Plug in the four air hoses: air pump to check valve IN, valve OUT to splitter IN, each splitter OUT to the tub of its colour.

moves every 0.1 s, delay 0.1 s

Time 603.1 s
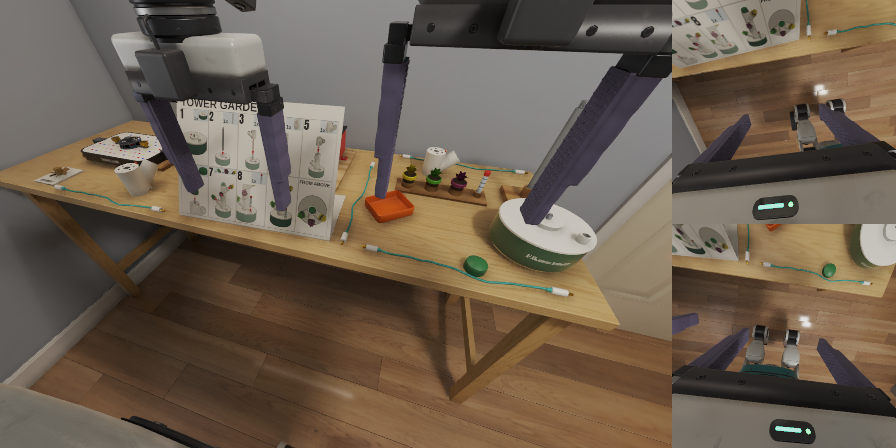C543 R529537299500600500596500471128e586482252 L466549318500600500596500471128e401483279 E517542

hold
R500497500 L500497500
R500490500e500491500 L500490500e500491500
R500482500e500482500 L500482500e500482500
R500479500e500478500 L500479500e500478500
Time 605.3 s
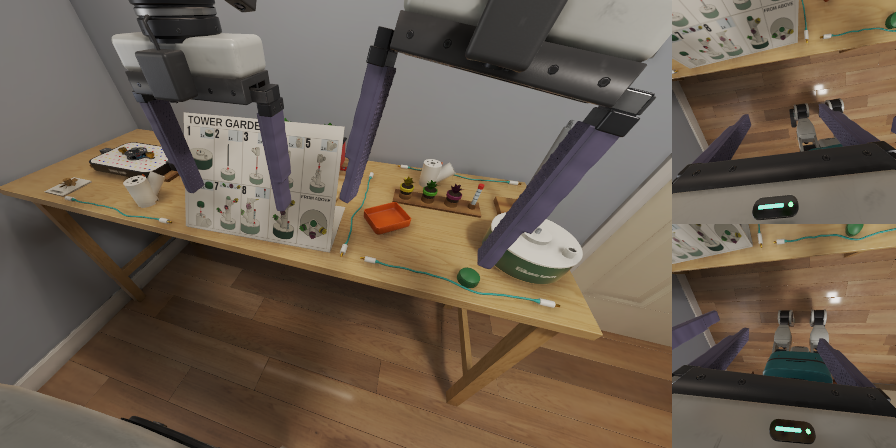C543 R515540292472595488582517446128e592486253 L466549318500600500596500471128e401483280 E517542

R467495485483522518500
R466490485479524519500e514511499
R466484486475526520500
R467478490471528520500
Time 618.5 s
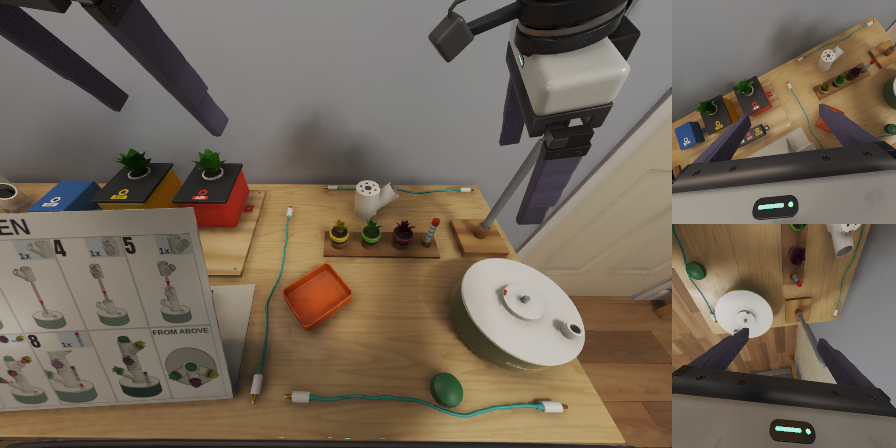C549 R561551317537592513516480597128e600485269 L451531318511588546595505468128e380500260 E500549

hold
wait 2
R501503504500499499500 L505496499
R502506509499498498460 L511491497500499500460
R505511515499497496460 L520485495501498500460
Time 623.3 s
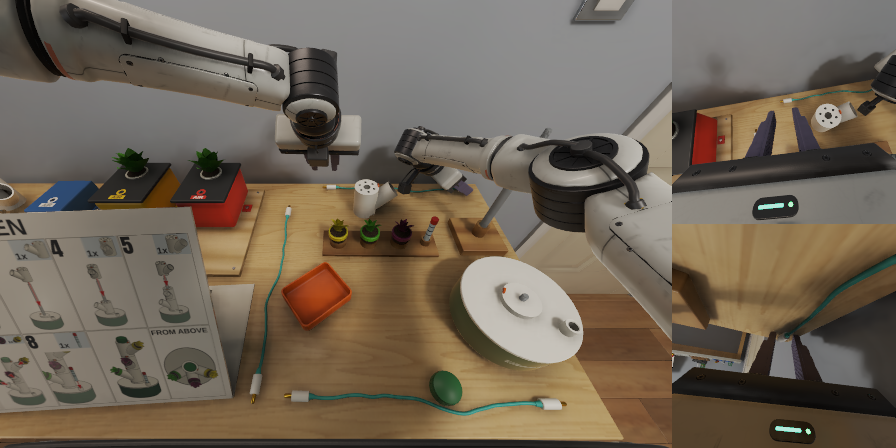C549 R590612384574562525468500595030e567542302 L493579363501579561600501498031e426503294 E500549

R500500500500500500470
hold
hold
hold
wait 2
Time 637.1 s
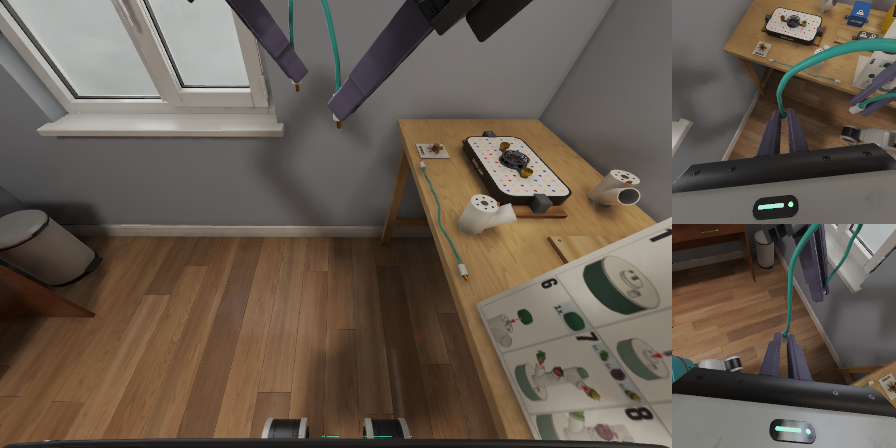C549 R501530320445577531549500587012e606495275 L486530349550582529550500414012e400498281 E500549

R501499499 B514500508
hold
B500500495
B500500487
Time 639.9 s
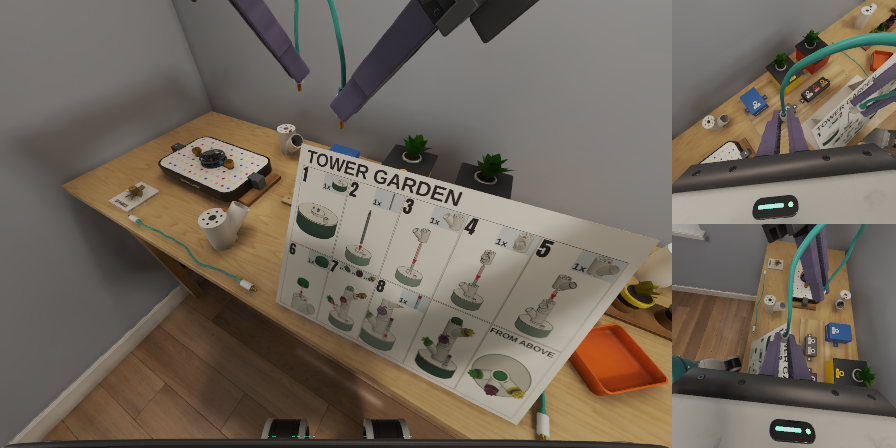C549 R502530320445577532550500587012e608495271 L486530349549582529550500414012e403498283 E500549

B503500452
L499500499 B503500459
R499500500 B503500466
B502500472
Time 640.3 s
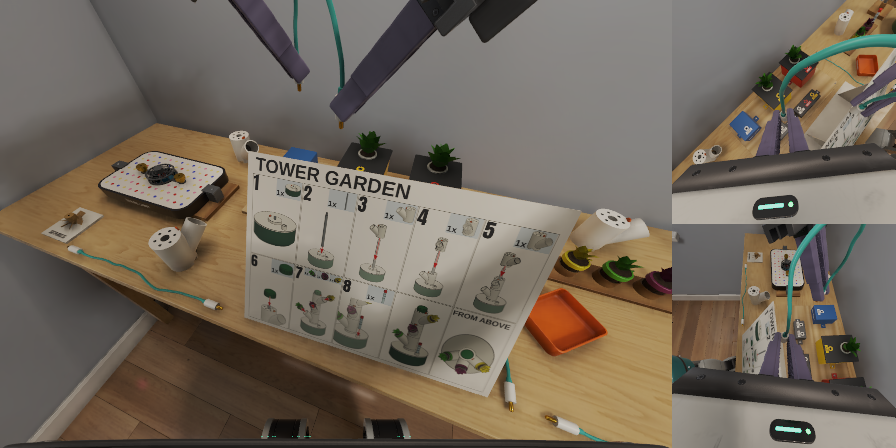C549 R502529320445577532550500587012e608495272 L486530349549582529550500414012e402498282 E500549

B501500480
B501500488
R499500500 L498499500
hold
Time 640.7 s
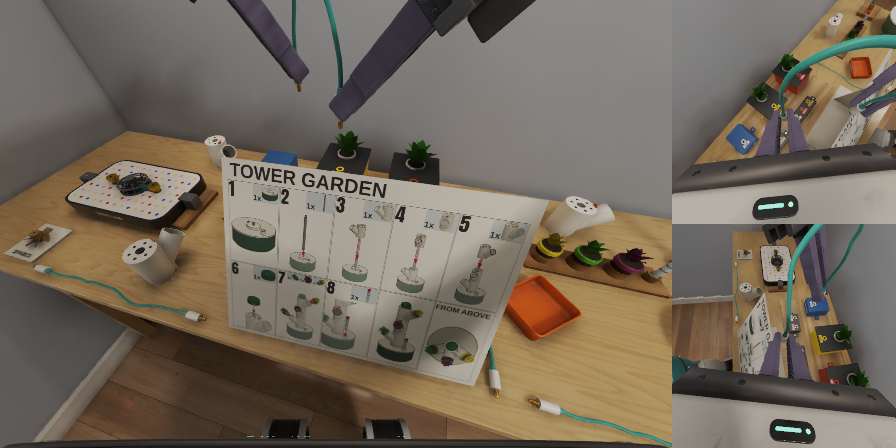C549 R501530320445577532550500587012e607495273 L486530349549582529550500414012e401498281 E500549

hold
hold
L501501500
hold
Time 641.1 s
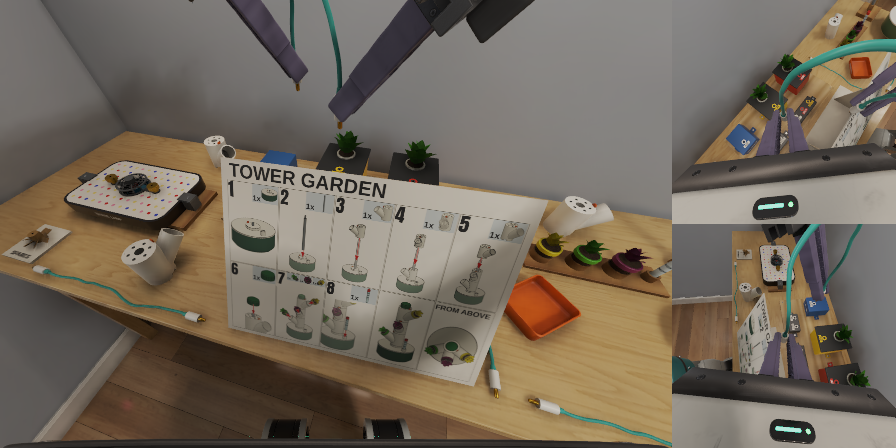C549 R501530320445577532550500587012e607495273 L486530349549582529550500414012e401498280 E500549

hold
hold
R496502504 L496502504
R490505510 L491504509
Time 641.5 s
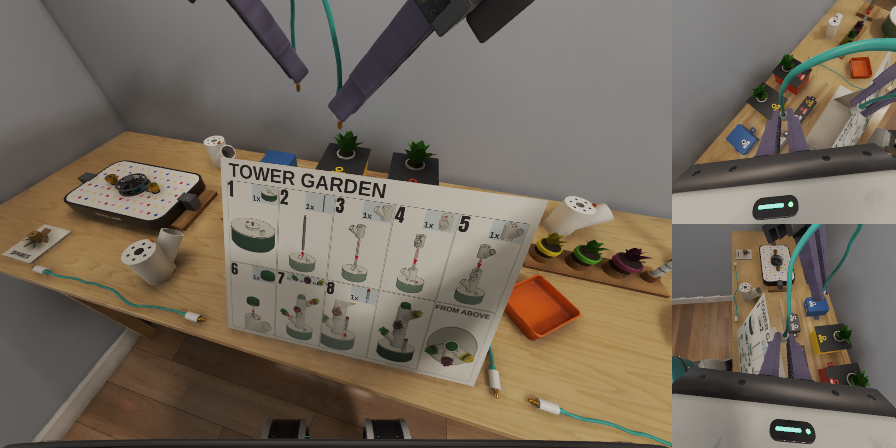C549 R501530320445577532550500587012e606495274 L485530350549582529550500414012e401498281 E500549

R482509517 L485508516
R475512523 L479512523500499500500
R468514530500501500500 L474515529
R464517534e464501523 L470516532500499500500
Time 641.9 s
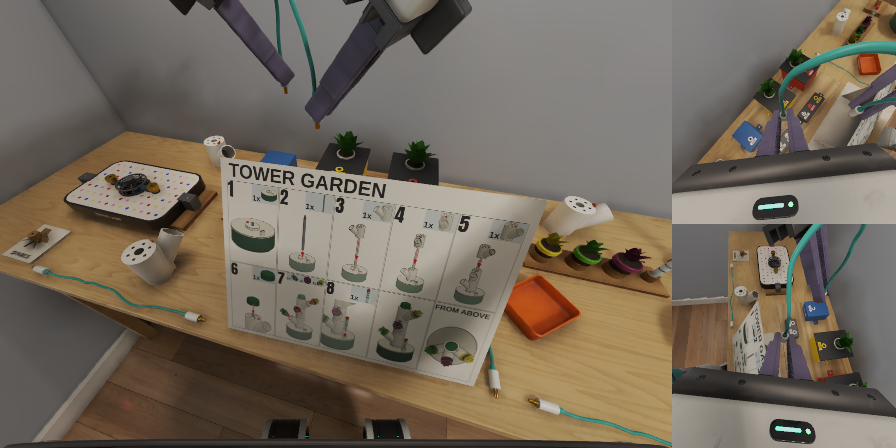C549 R490535330446578531550500587012e596495282 L477535359549582529551500414012e400503283 E500549

R463519535501501501500e462503522 L469517533
R465520534e463507520 L470519532501499500500
R468525532501501500500 L474523530
R472531529501501500500 L477527528500498501500
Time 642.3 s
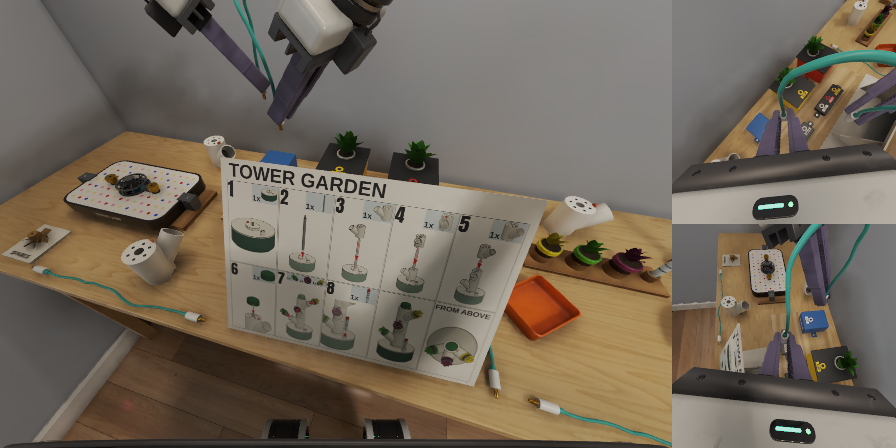C549 R475544345446578532551500586012e579498291 L464544373550582529551500414012e401509287 E500549

R476538525 L481533524e505515508
R480542522501502501500 L486539521501499500500e502516507
R483546519 L488542518501499500500
R485548516 L490543517500498500500
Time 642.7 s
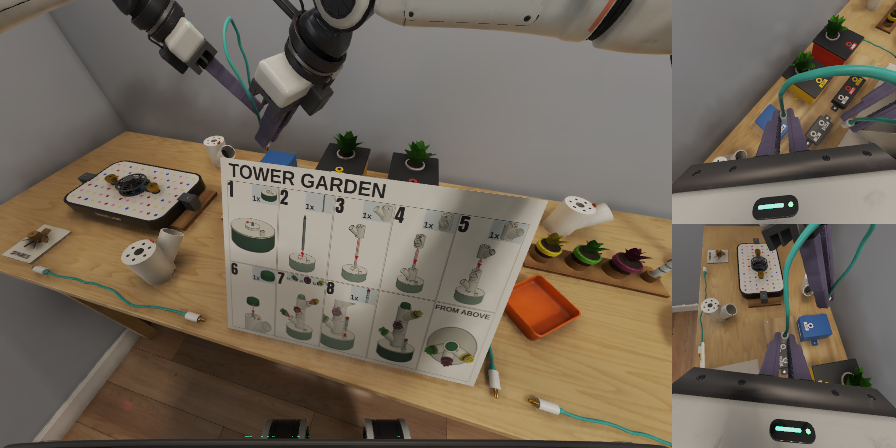C549 R465563354446578533552500585012e568508298 L457560382549582530553500415012e403517291 E500549

R489550513e485524509 L493545515
R494550508500501500500e489522507 L497545512501499500500
R497545503e494519505 L501540509
R500539501e496516504 L503534506
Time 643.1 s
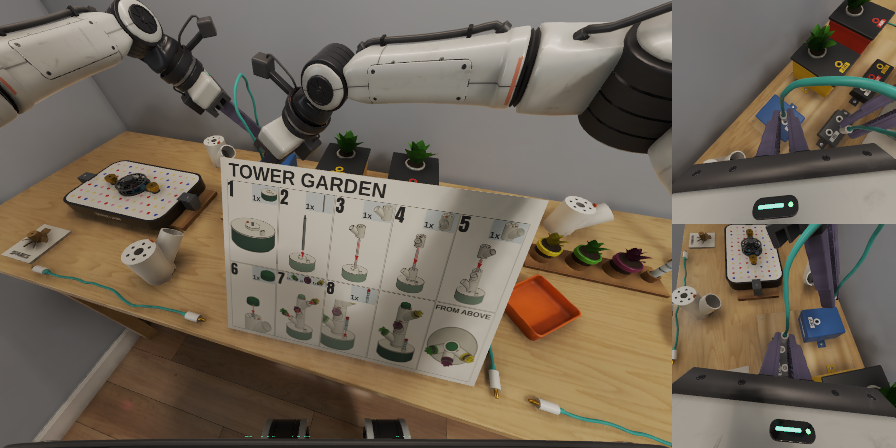C549 R462584358447578533553500585012e563518301 L455579388548582531554500416012e405527293 E500549

R501529500 L503525503500499500500
R501518499 L502516502
R501508499 L501506501
L501502500
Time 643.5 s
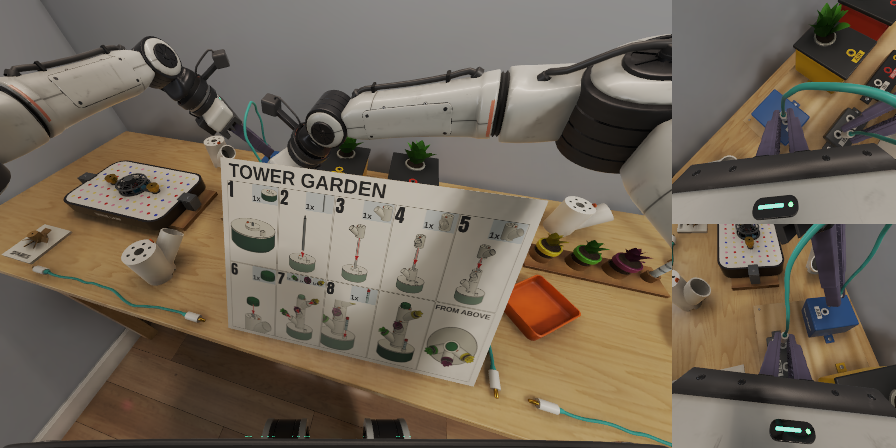C549 R462593358446577534553500585012e562522302 L456587389548582532555500416012e406531294 E500549

hold
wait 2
R500501500 L500501500
R501504500 L500503500499500501500
R502507500500501501500 L500507499
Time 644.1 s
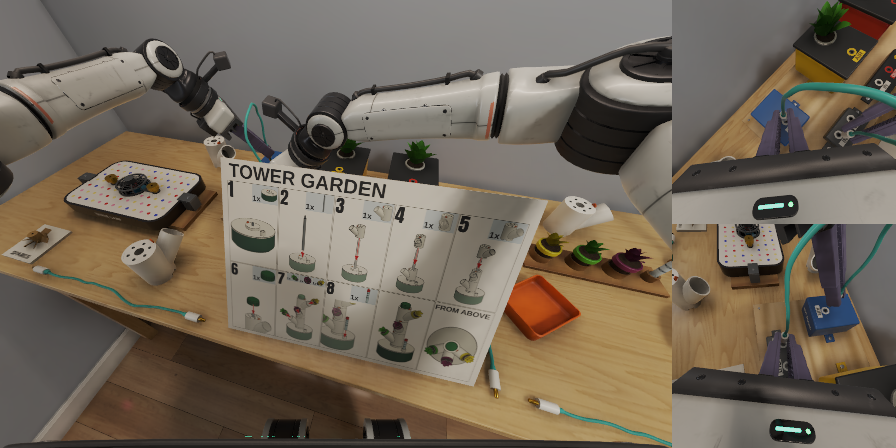C549 R462594358447578533553500585012e563522302 L456588389548582531555500416012e407531295 E500549

R502508501 L500509499499500501500
R501508500 L500509500
R501508500 L500508500500500501500
R501508500499500500500 L500508500500500501500
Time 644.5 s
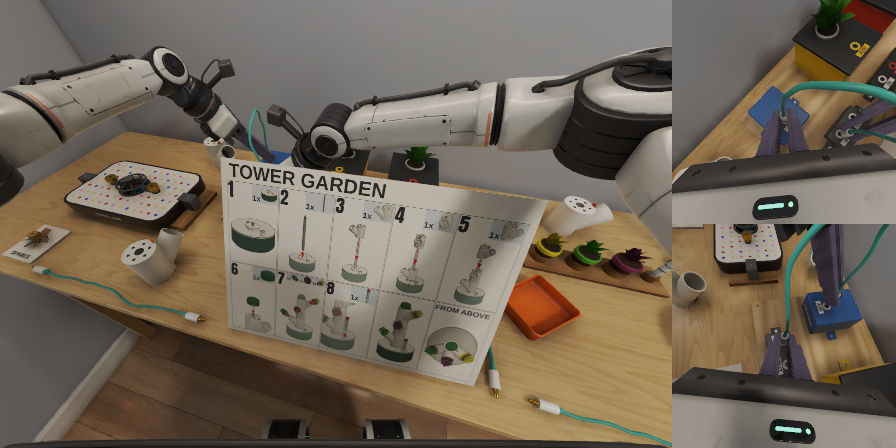C549 R463598358446577534554501584012e563524302 L456592389547583531555500416012e408533295 E500549

R500508500 L499508500
R500509500 L499508500
R500511500 L499509500499500501500
hold
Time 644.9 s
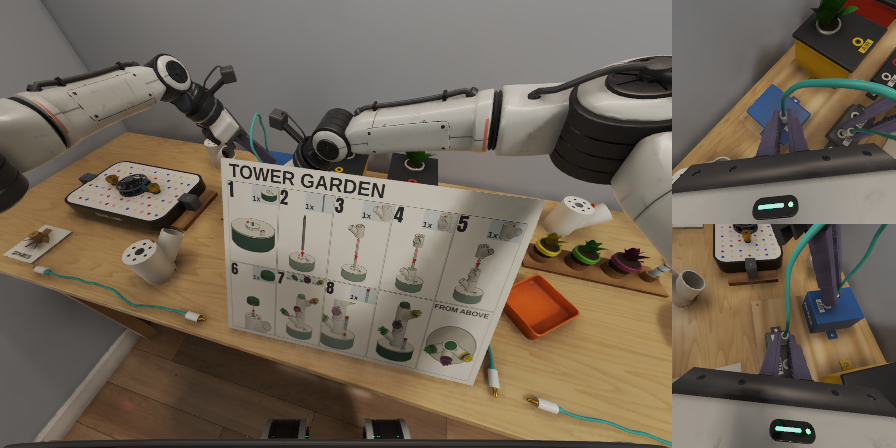C549 R463598359445576534554501584012e563525303 L456594389546583531555501416012e408534296 E500549

hold
R500507500
R500502500
R500495500
R500487500
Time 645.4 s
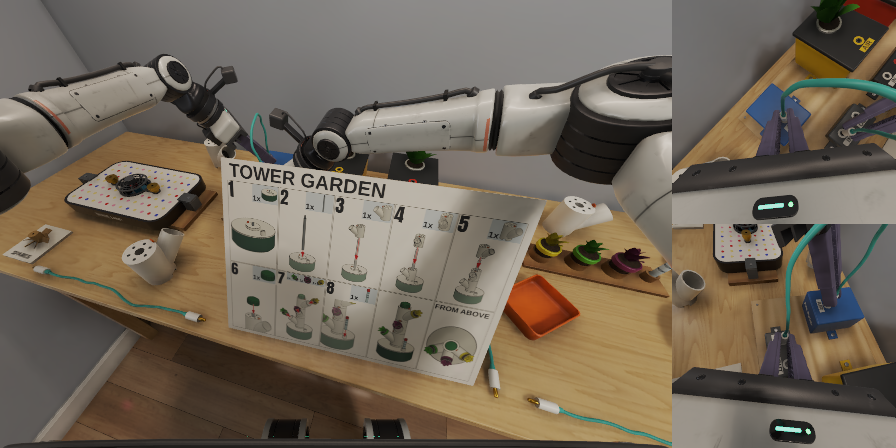C549 R463598358446577534554501584012e563525302 L456594389546583531555500416012e408534295 E500549

R499486501e501490498
R500492500
hold
hold
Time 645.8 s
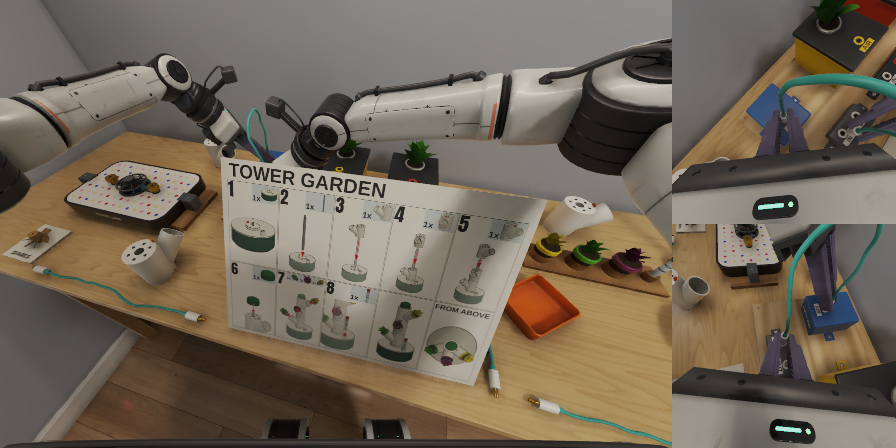C549 R463593358446577533554501584012e563522302 L456594389546583531555500416012e408534295 E500549

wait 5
R499501501
hold
R500501501
hold
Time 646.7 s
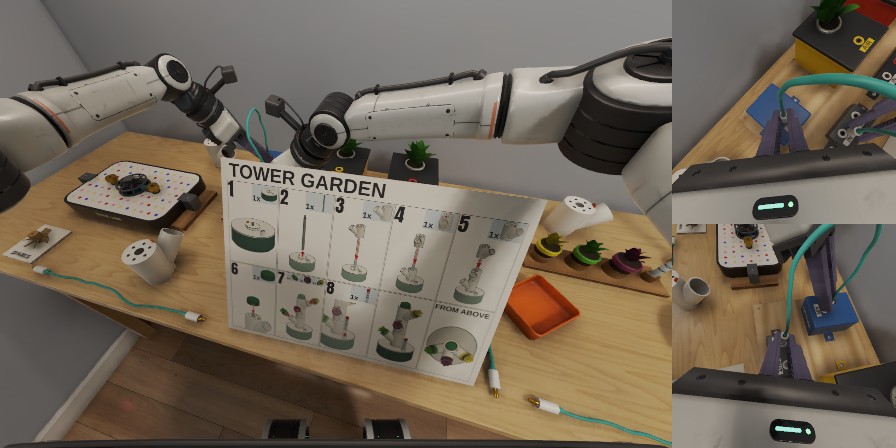C549 R463593359446577533554501584012e563522302 L456594389546583531555500416012e408534295 E500549

hold
R499502501
R499505501
R499507501
R499509501501500500500
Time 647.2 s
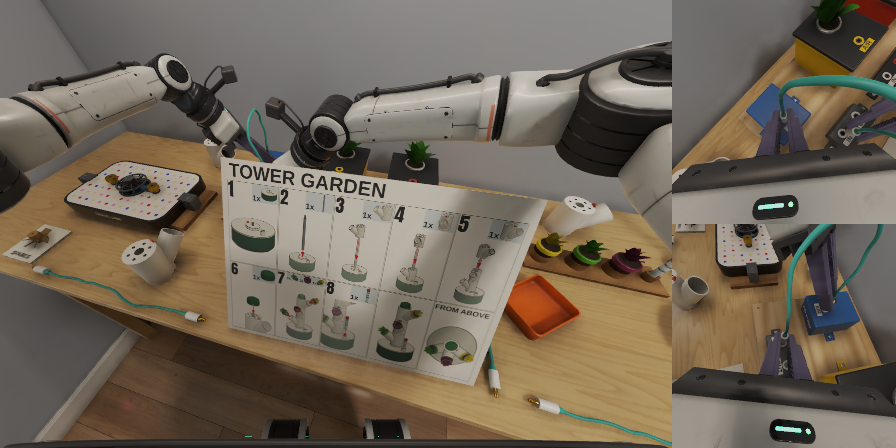C549 R463595359446577533554501584012e563523302 L456594389546583531555500416012e408534295 E500549

R499509501
R499509501
R500509501
R500509500
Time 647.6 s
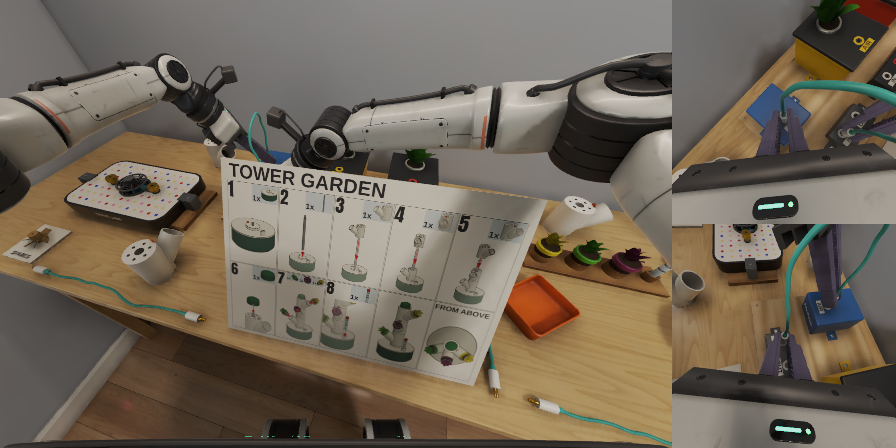C549 R462598359446577534554501584012e562525302 L456594389546583531555500416012e408534295 E500549

R501509500
R501510500499500499500
R501509501
hold
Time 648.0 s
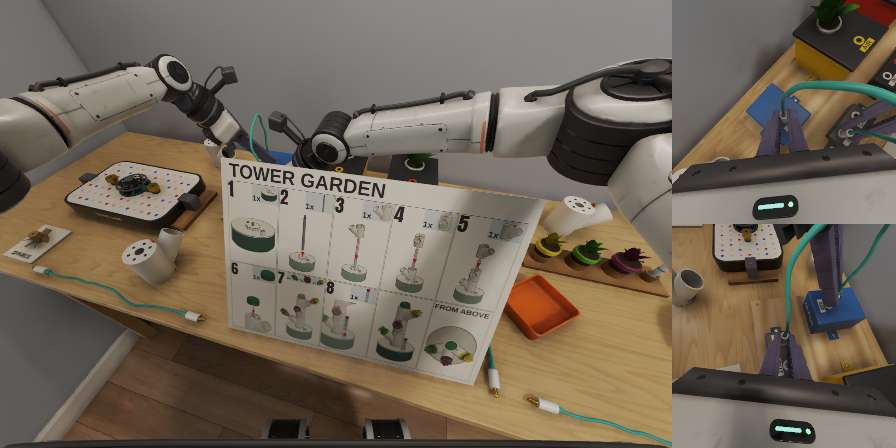C549 R462599359445576534554501584012e563526303 L456594389546583531555501416012e408534296 E500549

hold
R501510501499500498500 L499509500
R502514501498500497500 L498513499498500502500
R503521501498500496500 L496520499497501503500
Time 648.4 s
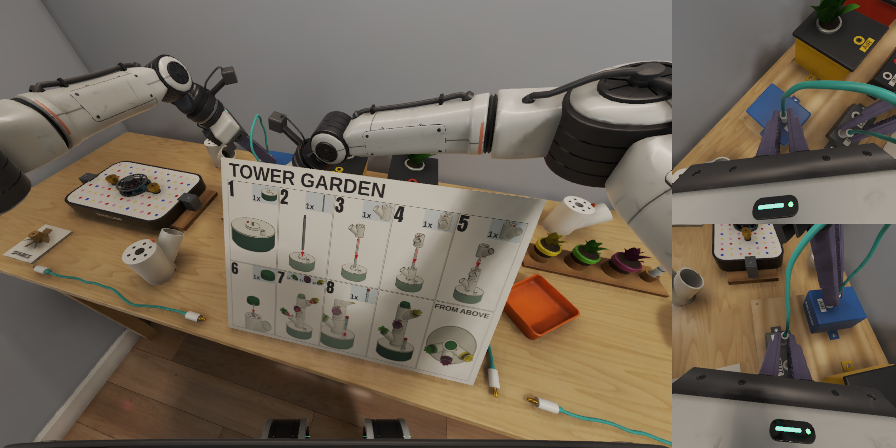C549 R462600359446577534553501584012e562527303 L456594390546583531555501416012e408534296 E500549

R505527501497500495500 L495526499496501504500
R505531501496500494500 L494528499496500504500e508504504
R506533501496501493500 L494527499496500504500
R506528501e491504500
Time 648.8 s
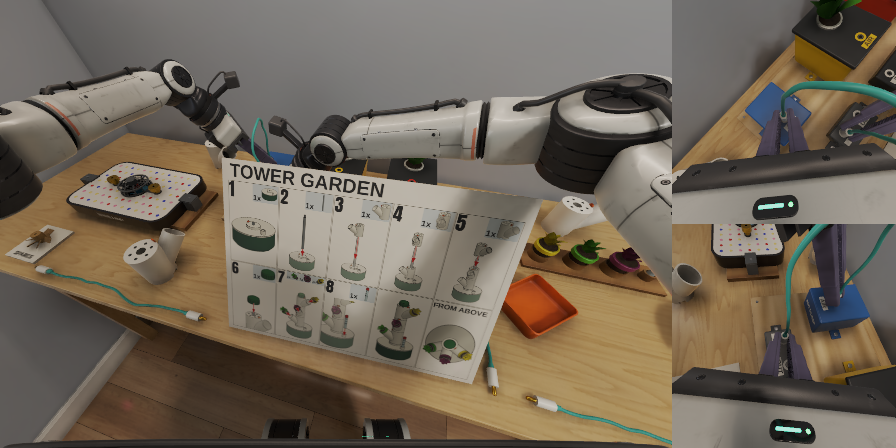C549 R462601360446577534553500585012e561529304 L456595391546583531554501416012e410535298 E500549

R505525501496501495500e493503500 L494525499496500504500
R503518501497501497500 L496517499497500503500
R502509501498500498500 L498509499498500501500
R500503501499500499500 L500503500499500500500
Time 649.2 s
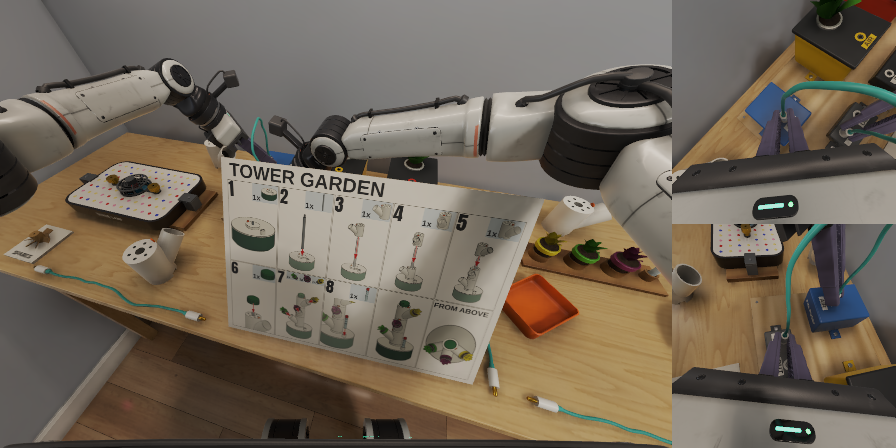C549 R462601359446577534553501585012e562527303 L456595389546583530554500416012e408534296 E500549

R499498501500500500500 L501498500500499499500
R499497501 L501497500
hold
hold
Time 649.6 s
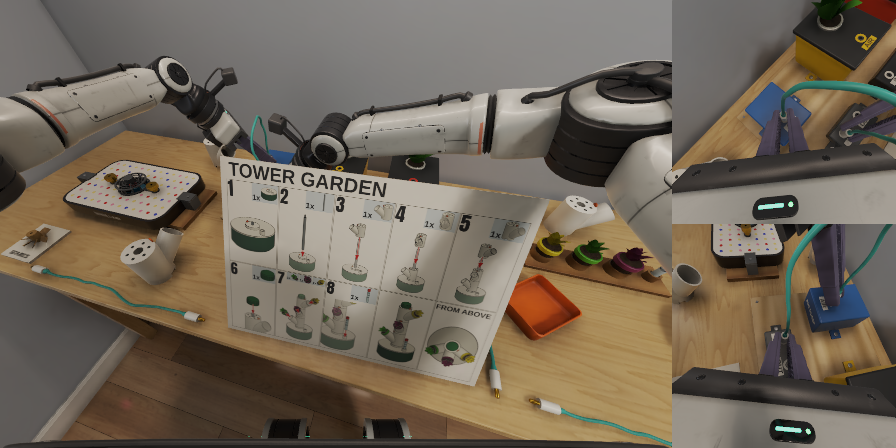C549 R462601358446577533553501585012e562526302 L456595389546583531555500417012e407533295 E500549

L500499500500500500500
hold
hold
hold
R499497501501500501512 L500499499501500500512
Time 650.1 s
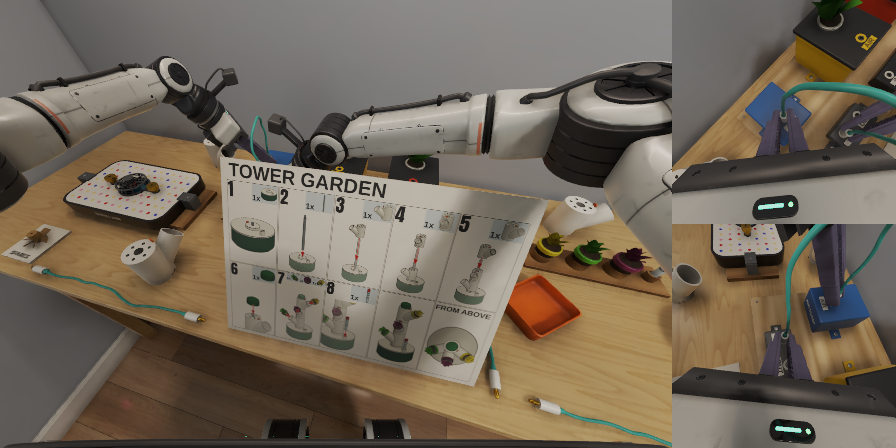C549 R462601358446577533553501585012e562526302 L456595389546583530555500417012e408533295 E500549

hold
hold
R499498501500501501500 L500500500
R501500500 L499501500
